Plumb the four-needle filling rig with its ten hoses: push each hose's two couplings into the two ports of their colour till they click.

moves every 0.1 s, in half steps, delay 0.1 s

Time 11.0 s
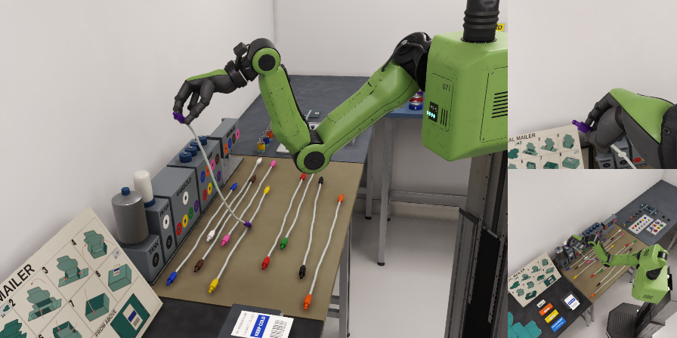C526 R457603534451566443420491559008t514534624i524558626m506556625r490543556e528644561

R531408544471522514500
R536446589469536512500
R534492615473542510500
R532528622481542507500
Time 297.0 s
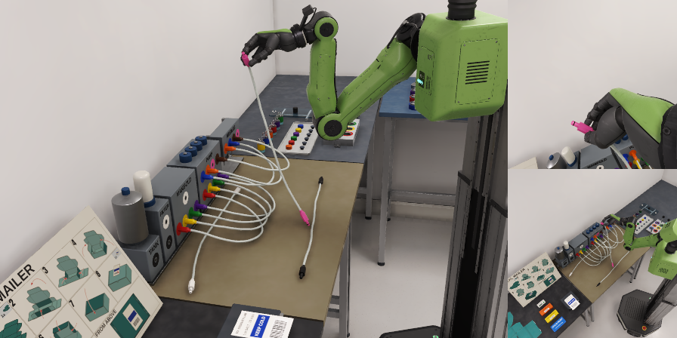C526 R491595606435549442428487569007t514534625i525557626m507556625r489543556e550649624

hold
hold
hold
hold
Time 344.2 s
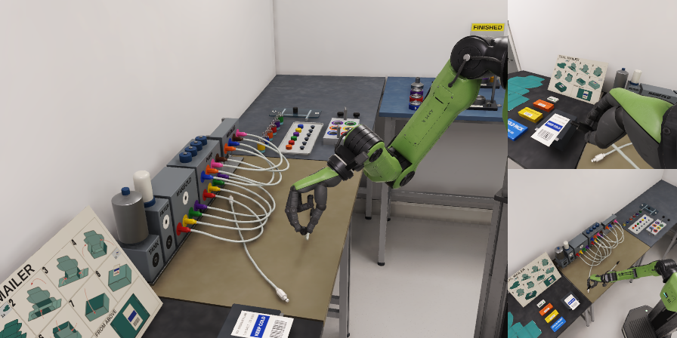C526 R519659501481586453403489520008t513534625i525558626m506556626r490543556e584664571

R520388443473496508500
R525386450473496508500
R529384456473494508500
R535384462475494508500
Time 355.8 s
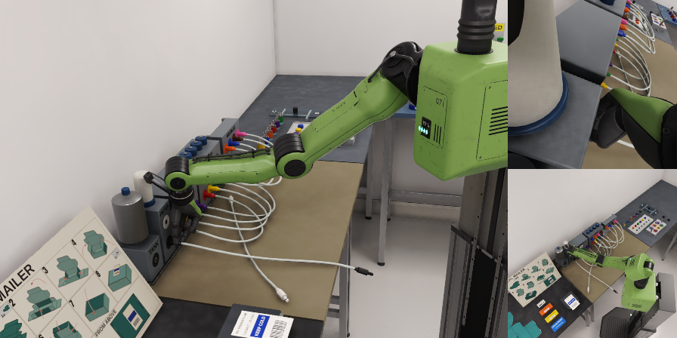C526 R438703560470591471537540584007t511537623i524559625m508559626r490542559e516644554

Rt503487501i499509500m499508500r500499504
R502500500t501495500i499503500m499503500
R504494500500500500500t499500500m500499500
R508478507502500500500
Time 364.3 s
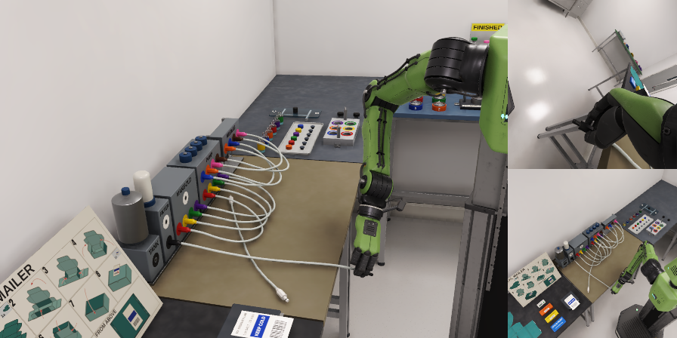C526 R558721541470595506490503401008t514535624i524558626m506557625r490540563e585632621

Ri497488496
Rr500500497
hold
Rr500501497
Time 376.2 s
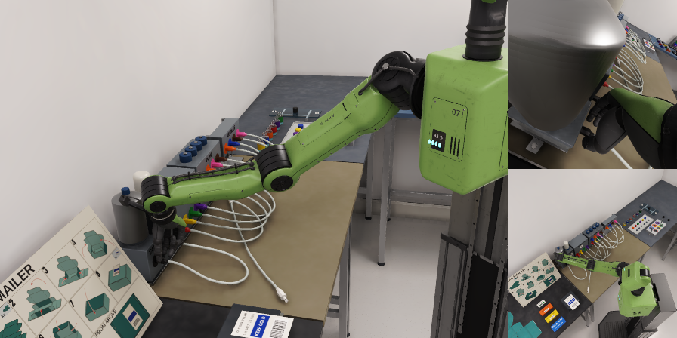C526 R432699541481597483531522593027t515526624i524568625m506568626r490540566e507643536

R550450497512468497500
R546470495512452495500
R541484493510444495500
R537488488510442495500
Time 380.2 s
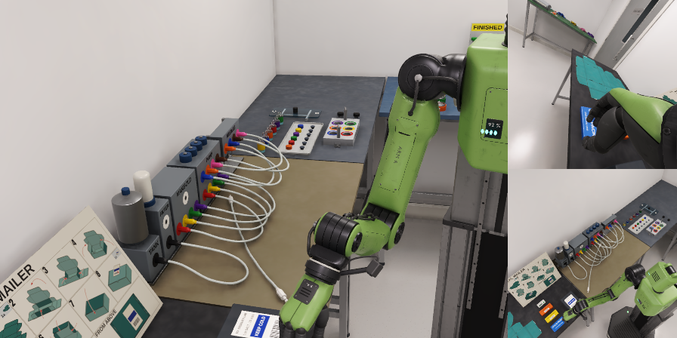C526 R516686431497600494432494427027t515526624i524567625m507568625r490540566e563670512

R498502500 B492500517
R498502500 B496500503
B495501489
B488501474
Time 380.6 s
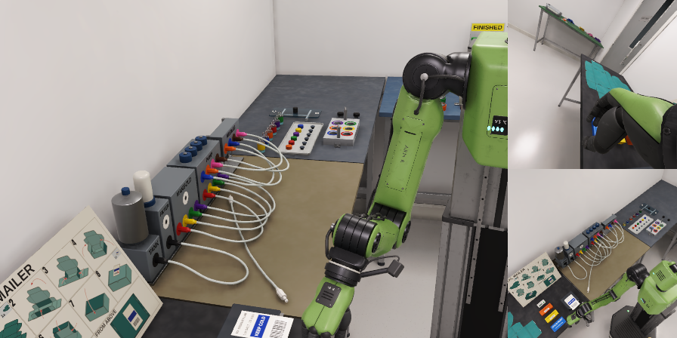C526 R523686430497600494436494423027t515526624i524567625m507568625r490540566e566670512

R500498504 B480501459
R501496508 B474502445
R501496508 B470502433
R500498504498500500500 B466503425
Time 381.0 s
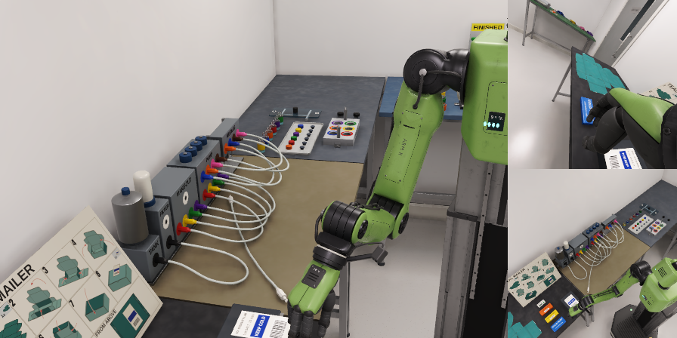C526 R517686448497600495428494431027t515526624i524567625m507568625r490540566e569670526

B464503422
R502500500500500500500 B464504421
B465503425
B467503431
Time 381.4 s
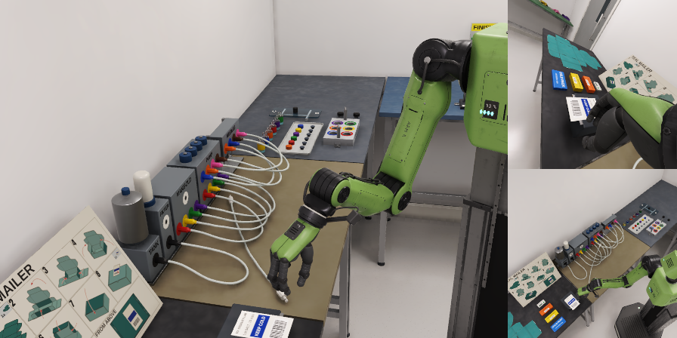C526 R511686489495600495415493448027t515526624i524567625m507568625r490540566e578670554

B471503440
B477502450
R498500498 B483502466
B489501480
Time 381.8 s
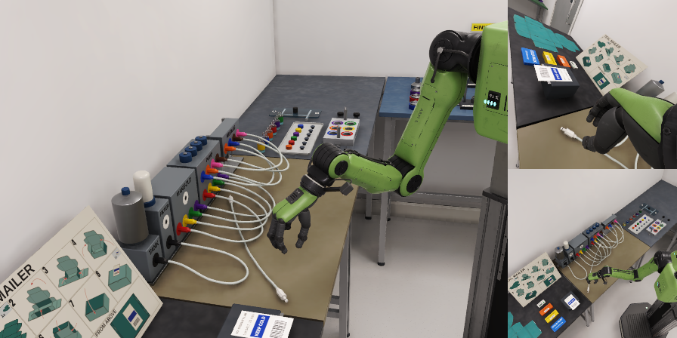C526 R513686523494600496407493465027t515526624i524567625m507568625r490540566e591670574

R496502496
R498500496
R498502496
hold
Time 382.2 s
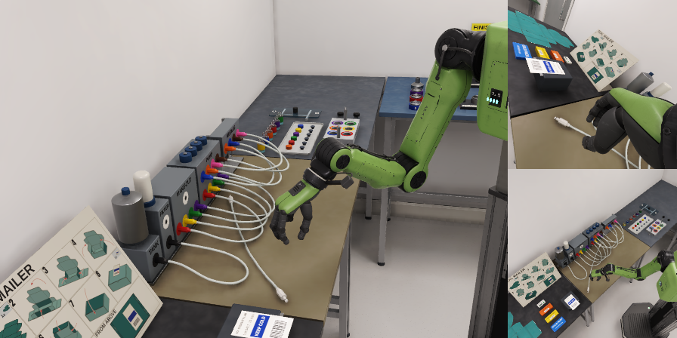C526 R514686529494600496405493468027t515526624i524567625m507568625r490540566e594670578

hold
R490514495500500500500
R479532487
R467552480498498500500
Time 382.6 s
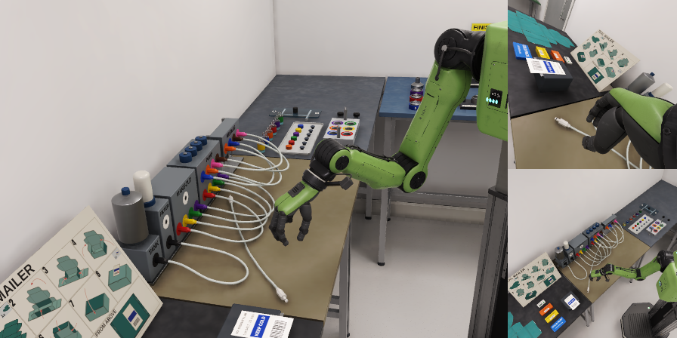C526 R513687529495600496405494468027t515526624i524567625m507568625r490540566e593670577

R463562477
R471554482
R483538489498500500500
R492520495
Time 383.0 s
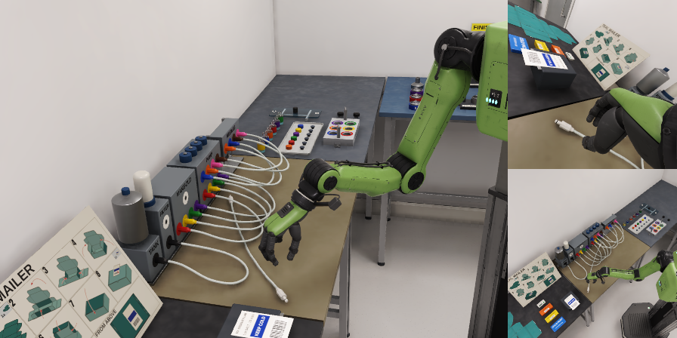C526 R506698525495600495406494467027t515526624i524567625m507568625r490540566e592669574

R498506498
hold
hold
hold
R497522482498498498500m500499500
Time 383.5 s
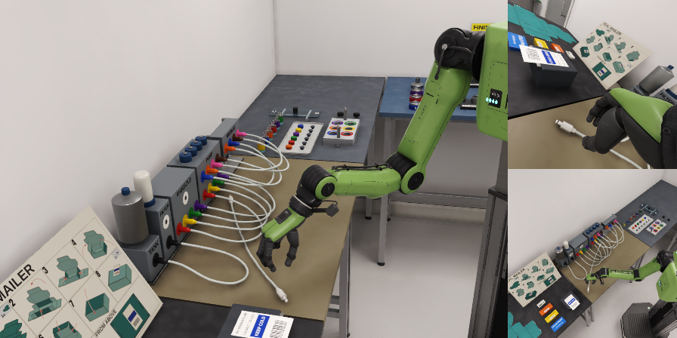C526 R505701524495600495406494467027t515526624i524567625m507568625r490540566e591669574

R492544465496496498500t500506499i499497499m500497499r500500499
R492552463496496498500t500501500i500499500m500499500r500500501
R496548472t500506499i500497500m500497499r500500499
R497540484498498500500t500498500i500501500m500501500r500500501
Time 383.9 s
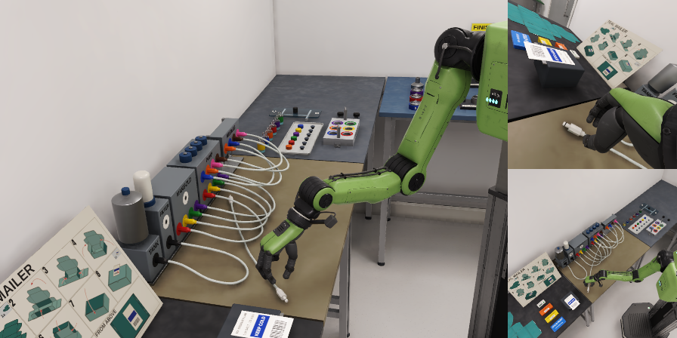C526 R504708519497600493406495465022t515529624i523565625m507566625r490540566e591668570

R498534494i500501500m500501500
R500520500
hold
hold
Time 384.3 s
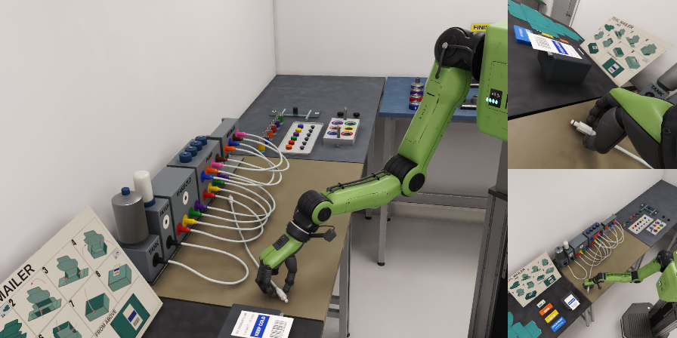C526 R504715516497600492407494465023t515528624i524566625m507566625r490540567e590668568

R500504500t500502501i500497500m500497500
Rt500503500i500496500m500496500
Rt500504500i500496500m500496500
Rt500505500i500495500m500496500
Ri500495500m500496500
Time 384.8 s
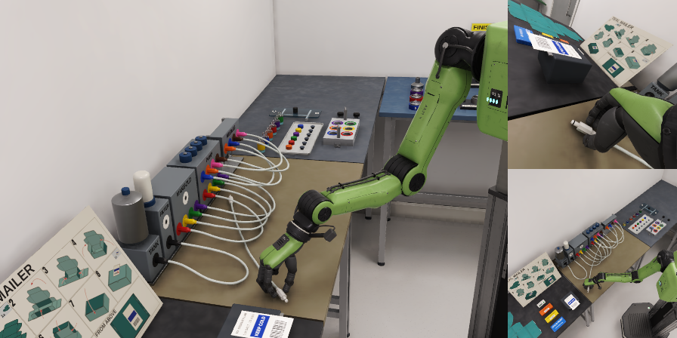C526 R504715516497600492407494465018t515529624i524562625m507563625r490540567e590668568

Rt500504500i500495500m500496500
Rt500505500i500495500m500496500
Rt500501500i500501500m500496501
R500506502i500501499m500495500
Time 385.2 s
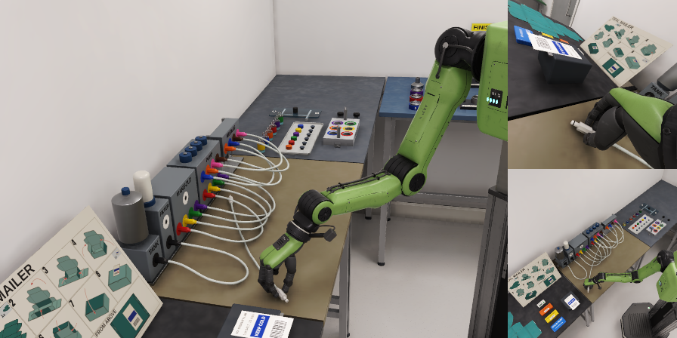C526 R504715516497600492407494465012t515531625i524558626m507558625r490540567e590668568

Rt500504499i499497499m500500499
Rt501513496i499492498m499496497r500500498
Rt502522493i498489497m499493496r500500497
Rt503528489i497486495m499489494r500500497
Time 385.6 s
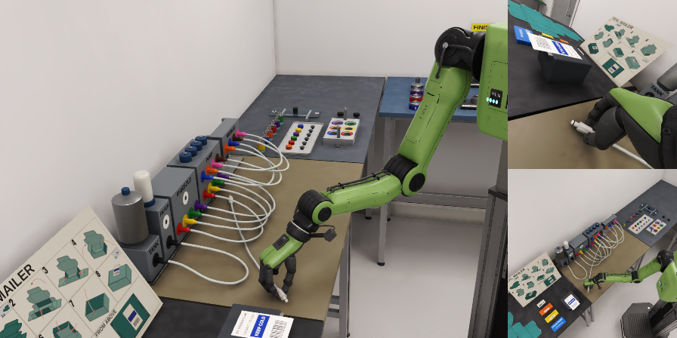C526 R504715516497600492407494465010t515532625i524557626m506556625r490540566e590668568

Rm499489495r500500497
Rt503526490r500500497
Rr500500497
Rr500500497
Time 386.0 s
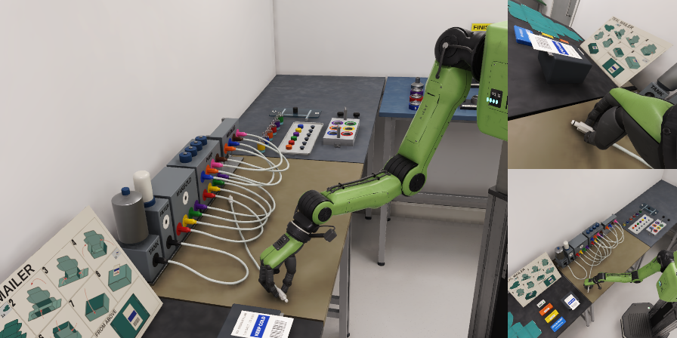C526 R504715516497600492407494465008t515534624i523557626m505556625r490540562e590668568

R500500502
R494468500498502500500r500501497
R486430495496506500500
R479394487492510501500
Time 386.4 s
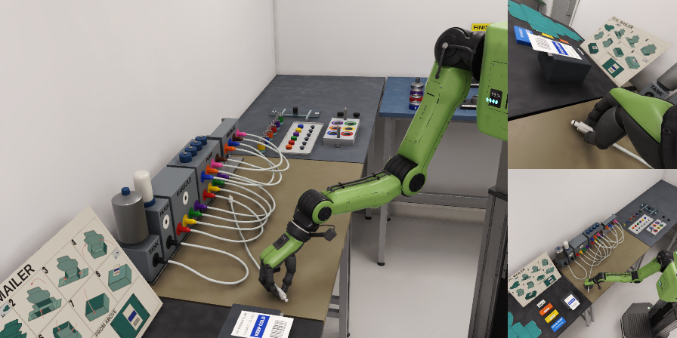C526 R504713516497600491406494465008t515534624i523557626m505556625r490540558e590668568

R477376482488512503500r500501499
R473370480484516503500
R473370478480518503500
R475370480478520502500i498485494m500489494r500501499
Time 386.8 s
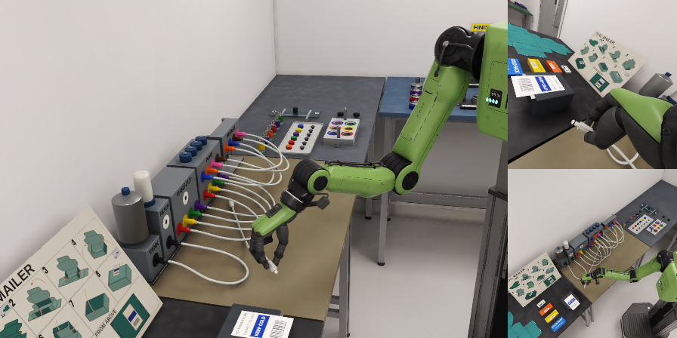C526 R499688513494598483404490474008t515534624i523557626m505556625r490542557e584664566

R477370482476520502500
R481370485476520502500
R487370487474520502500
R493368491472520502500
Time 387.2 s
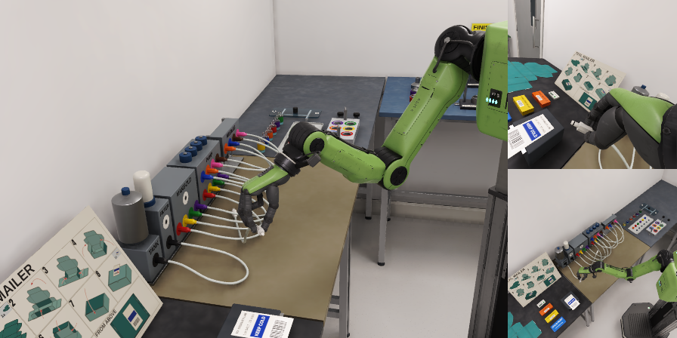C526 R494660508489594467402485491008t515534624i525557626m506556625r490543556e576658561

R496370496472520502500
R502368500472518502500
R508368503472518502500
R516370505470518502500
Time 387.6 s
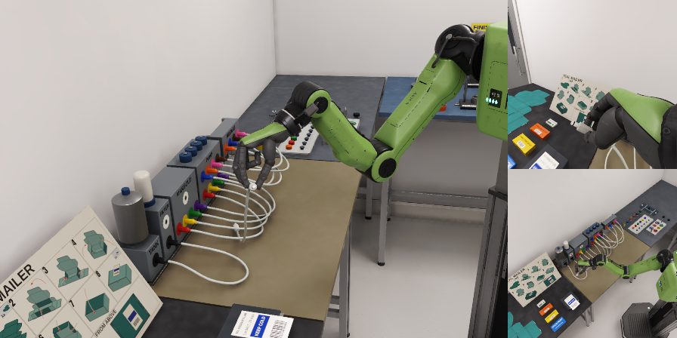C526 R492632506482585451402484509008t515534624i525556626m506556625r490543556e568650557

R519372511468518502500
R525374522468520502500
R528382536468522502500
R523414570476526502500
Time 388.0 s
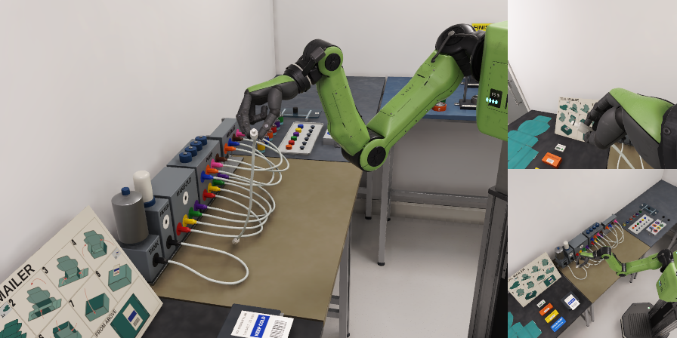C526 R496604509473571435404486526008t515534624i525556626m506556625r490543556e560640554

R515452601486532503500
R504500619500532504500
R496536620514528503500
R494556616524524504500
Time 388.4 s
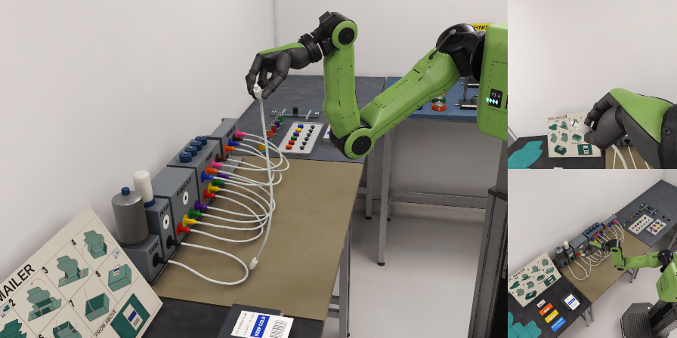C526 R499592527457562435412488547008t515534624i525556626m506556625r490543556e554637565

R498560612530522504500
R507558611536518504500
R515552609540516505500
R516538589534512502500
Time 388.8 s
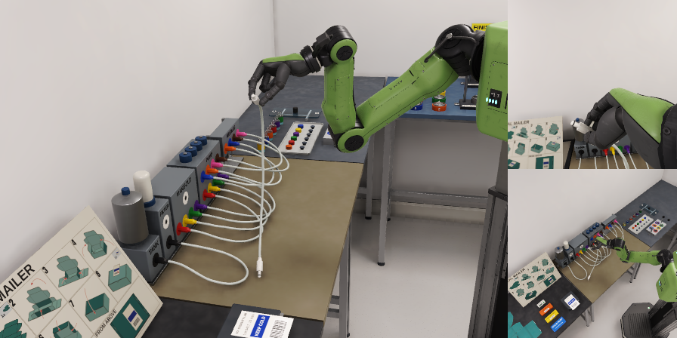C526 R498605552446572457421475556008t515534624i525556626m506556625r490543556e557643590

R514524563526508502500
R508512531514504501500
hold
hold
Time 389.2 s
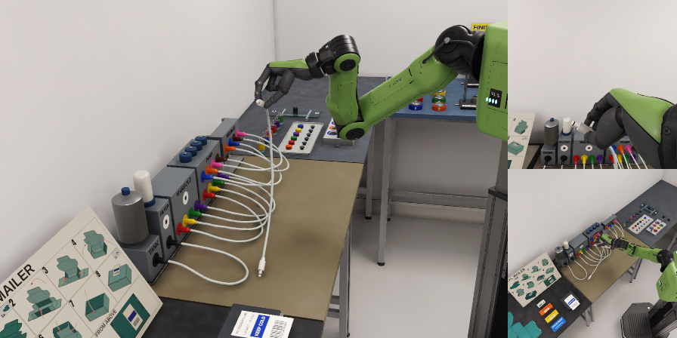C526 R501611567442577475426462555008t515534624i525556626m506556625r490543556e562643608

R500500500
hold
R502500502502500500500
hold
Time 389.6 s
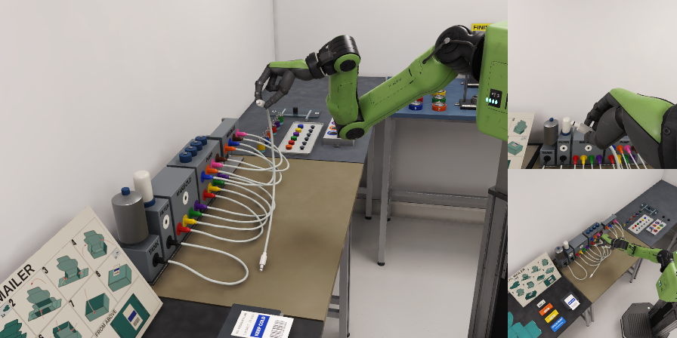C526 R501611567442577475426462556008t515534624i525556626m506556625r490543556e562643608

R500500500
hold
hold
hold
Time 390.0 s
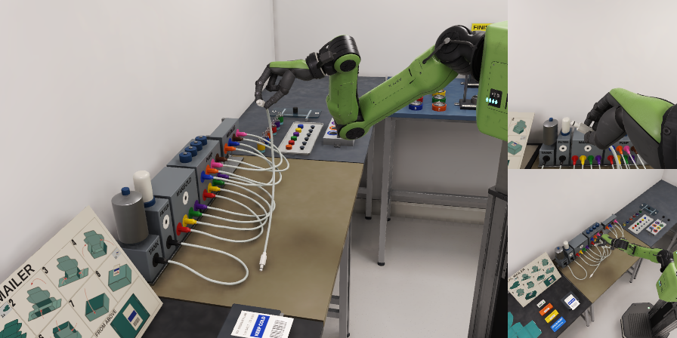C526 R501611568442578476426462555008t515534624i525556626m506556625r490543556e562643608

B504500498
B515500490
B530499475
R492504495 B544498457
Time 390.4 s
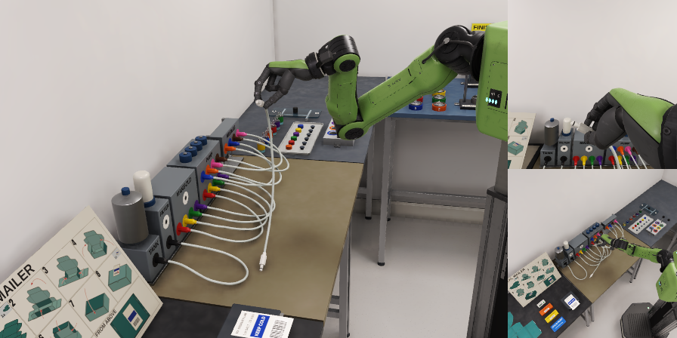C526 R500610566442577475426462555008t515534624i525556626m506556625r490543556e559643606

R490506497500502498500 B553496448
R494504502 B557496447
B553496451
B545496460
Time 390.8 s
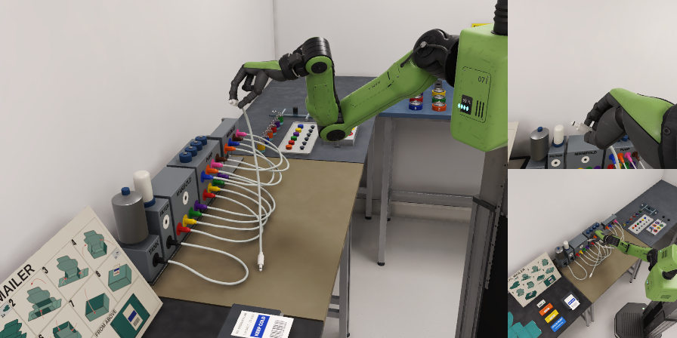C526 R483611573440578482432462563008t515534624i525556626m506556625r490543556e547643607

R506496500 B532497470
B516497485
R508496501
hold
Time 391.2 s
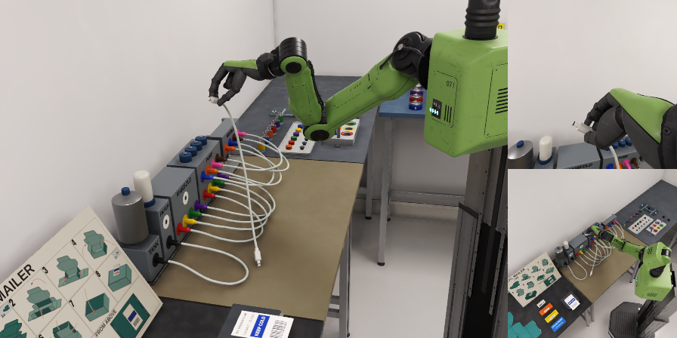C526 R472612580439578487438462569008t515534624i525556626m506556625r490543556e540643609

hold
hold
R494502498500500500500
hold
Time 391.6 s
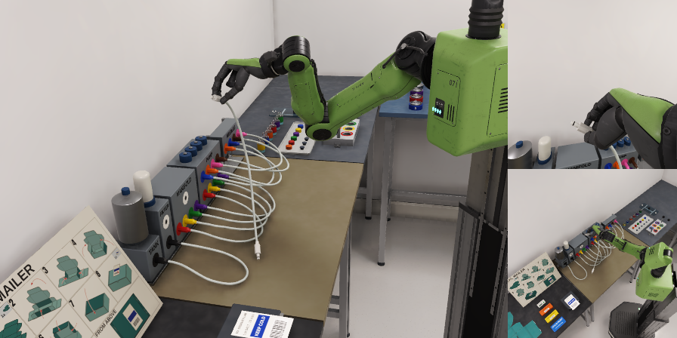C526 R474611580438578487438462568008t515534624i525556626m506556625r490543556e540643609

hold
hold
hold
hold
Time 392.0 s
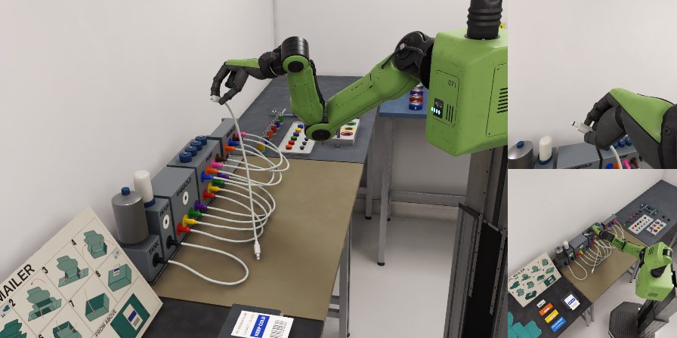C526 R473611580438577486438462568008t515534624i525556626m506556625r490543556e540643609

R496510502482510503500 B500500500
R496518504464520506500
R494526506456526505500
R489532507456528503500
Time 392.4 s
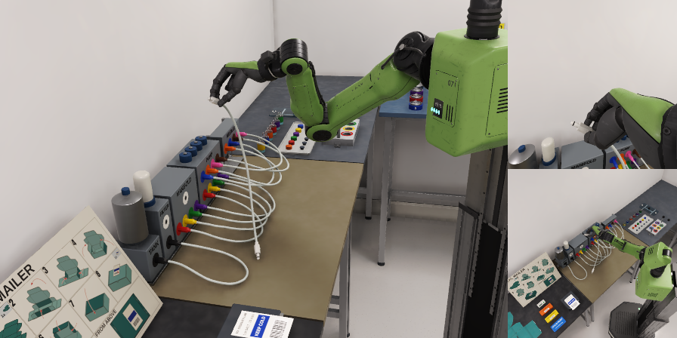C526 R472613580436574481443470577008t515534624i525556626m506556625r490543556e541644609

R485542511456532501500
R483552513456534497500
R479564517458536493500
R477578518463536487500
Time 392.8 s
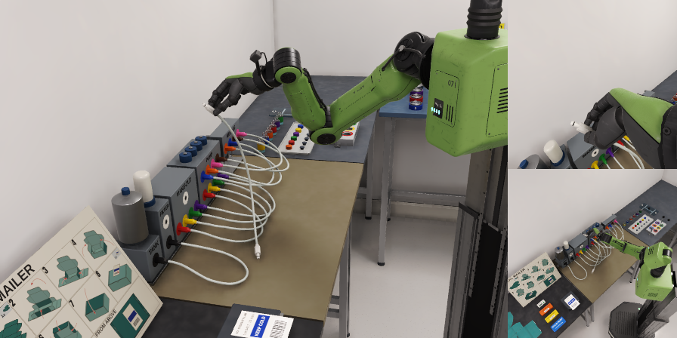C526 R469621582430566473463498593008t515534624i525556626m506556625r490543556e543646608

R475598520469536478500
R475614518478532470500
R481622513484524465500
R489622507489518461500
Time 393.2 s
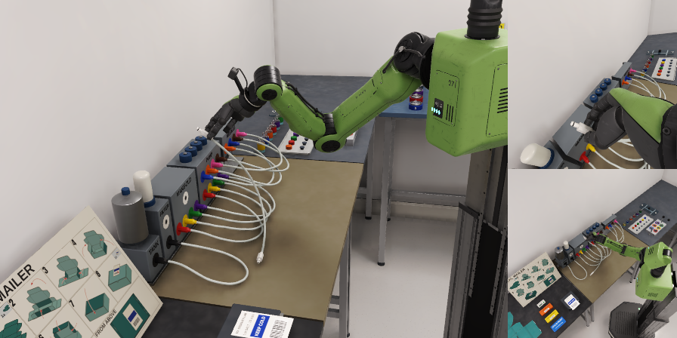C526 R464641586433570475489524596008t514534624i525556626m506556625r490543556e545651604

R500620504493516459500
R506612500493512461500
R510588497496508470500
R510558497497506480500
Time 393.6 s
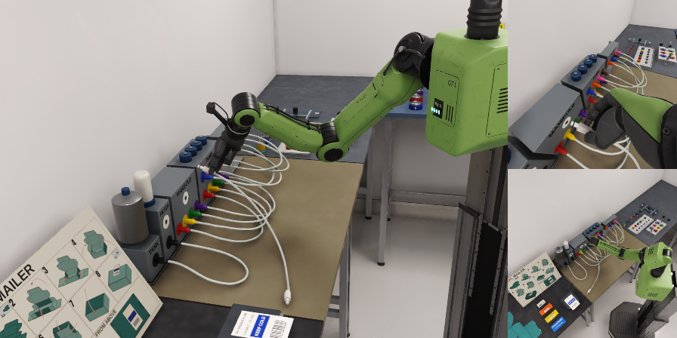C526 R464668587453585477509531595008t514534624i525556626m506556625r490543556e545654597

R506528498499504490500
hold
hold
hold
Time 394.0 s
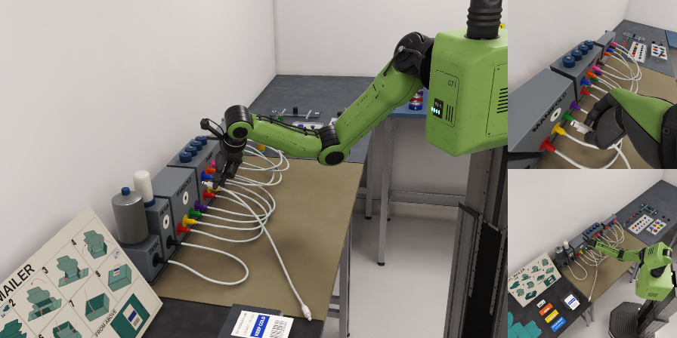C526 R465676587460589477515531594008t514534624i525556626m506556625r490543556e545655594

hold
hold
hold
R500498498
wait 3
R483514507499504492500
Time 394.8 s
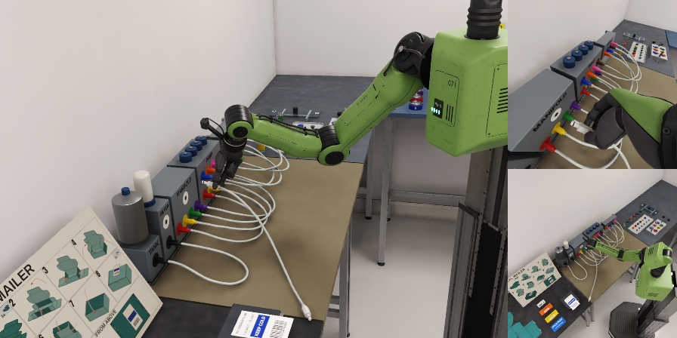C526 R465676586460589477514531594008t514534624i525556626m506556625r490543556e545655594

R467528514495510484500
R461538515494514476500
R461542513492516471500
R467540510490514471500
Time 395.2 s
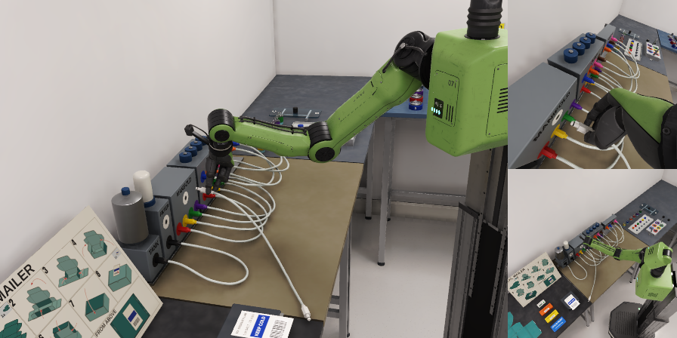C526 R459682589471593476526532591008t514534624i525556626m506556625r490543556e539651590

R471532508490510475500
R475520508491506485500
R475510510494502496500
R477504508496500500500
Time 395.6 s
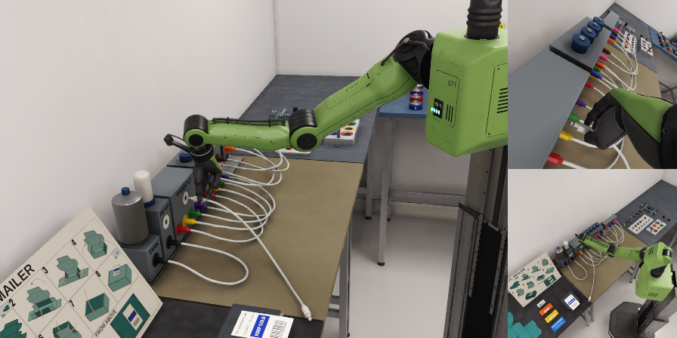C526 R453688590483594471536533587008t514534624i525556626m506556625r490543556e527639584

R481500507498500502500
R490498503
hold
hold
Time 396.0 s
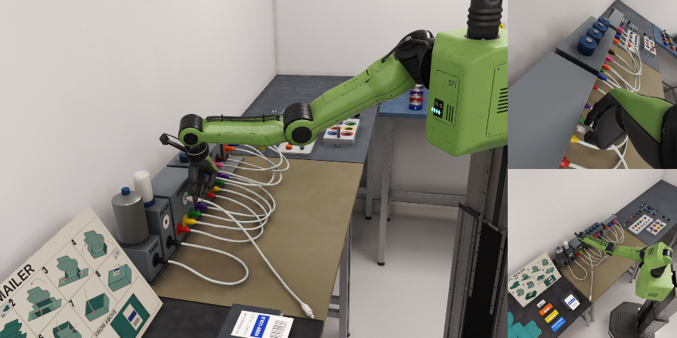C526 R450688592482593469536535586008t514534624i525556626m506556625r490543556e524634583

R498500500500500500500
hold
hold
R490496501500500502500
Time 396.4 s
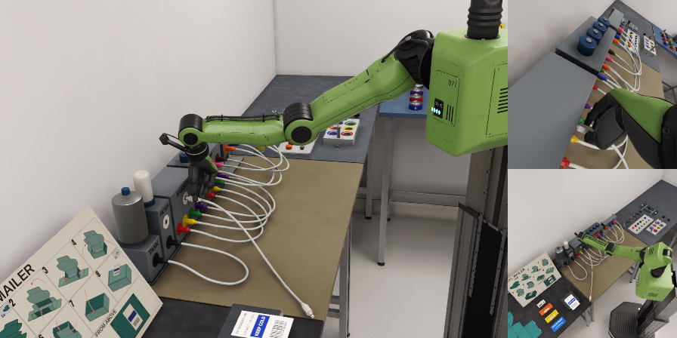C526 R450688592483593469536535586008t514534624i525556626m506556625r490543556e524634583

R484494503498502504500
R484494503
hold
hold
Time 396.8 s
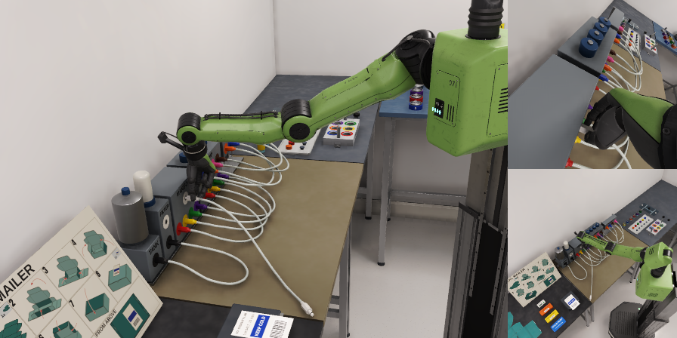C526 R449688592481593468537537585007t514534624i525557626m506556625r490543556e522632583

hold
R484496501498500504500t505532486i495483493m499486493
R472494502497500508500t508546473i493476488m499479487r500500501
R466490502497500512500t510551466i493472485m500475484
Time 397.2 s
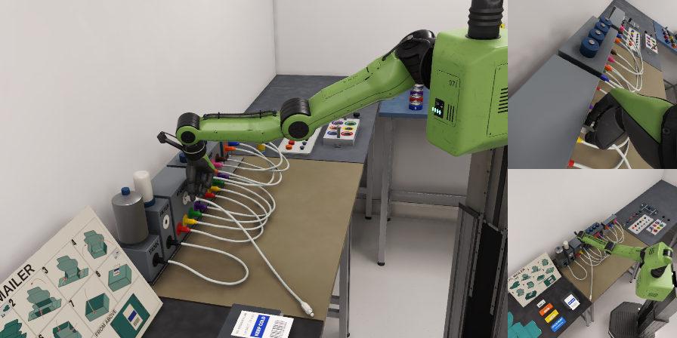C526 R448688592481593467537538585007t512534624i523557626m504556625r490543556e522630583

R462490501497498512500i494471484
R462490501t512550466r500500499
Ri493470484m499473483
hold
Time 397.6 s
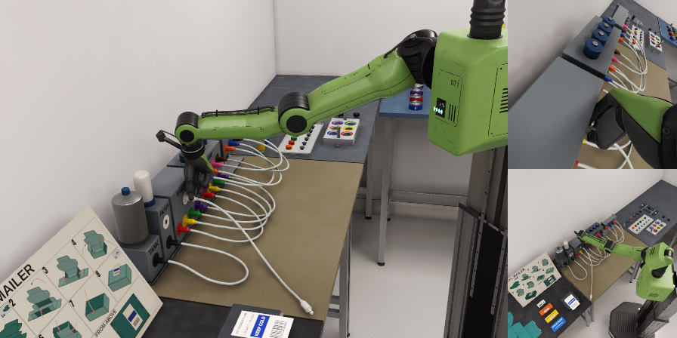C526 R446688593479592466536540584006t510537623i524558626m505557625r490543556e520627582

R470490498499500508500
hold
R470488500
R472490500t512549468i494470485
